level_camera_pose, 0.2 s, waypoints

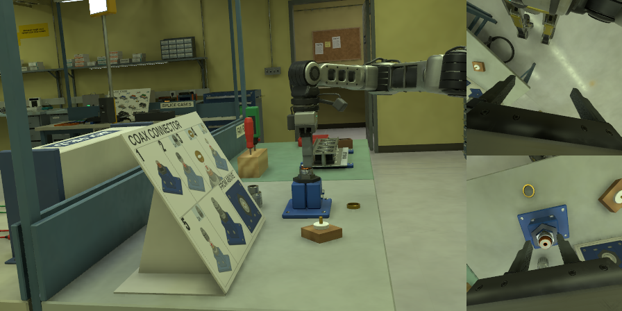R 167 221 1262, 0 100 0, -20 0 -98, 49. L 454 -32 743, 0 100 0, 39 0 -92, 110. Camera 347, -1 15 99, 100 7 0
R542555566500600500480500402049 L613492436500600500539500408110

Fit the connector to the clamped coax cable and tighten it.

R547553565500600500482500402052
